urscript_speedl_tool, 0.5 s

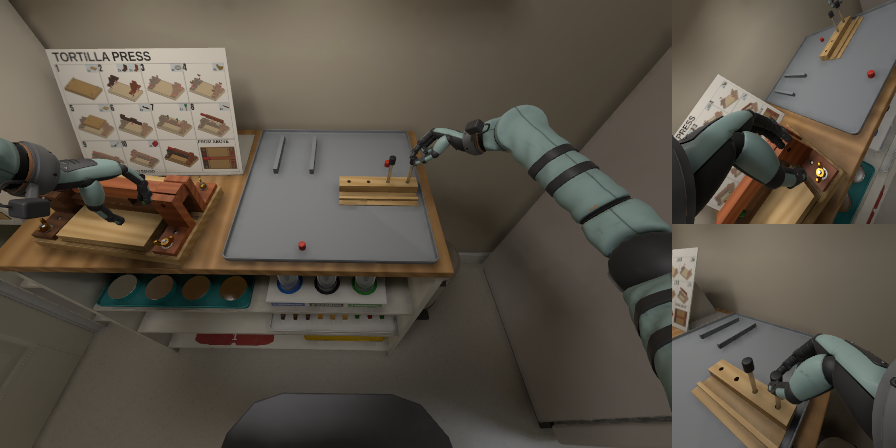R 188 403 508, -69 71 -14, -17 3 99, 3, tips 13 29 104, 13 52 105, 5 37 59. L -339 331 292, 0 100 0, -35 0 -94, 38, tips 13 -14 104, 20 -64 105, 5 -65 105. Base. Camera 508, 0 79 61, 100 0 0

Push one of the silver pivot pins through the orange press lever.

speedl(in_tool([0.026, 0.002, -0.026, 0.00, 0.00, 0.00]), a=5) # right
rq_move(255) # right
set_thumb([0.000, 0.000, 0.000]) # right
set_index([0.000, 0.000, 0.000]) # right
set_middle([0.000, 0.000, -0.006]) # right
speedl(in_tool([0.000, 0.000, 0.000, 0.00, 0.00, 0.00]), a=5) # left
rq_move(133) # left
set_thumb([0.000, 0.000, 0.000]) # left
set_index([0.000, 0.000, 0.000]) # left
set_middle([0.000, 0.000, 0.000]) # left
set_base([0.000, 0.000, 0.000])
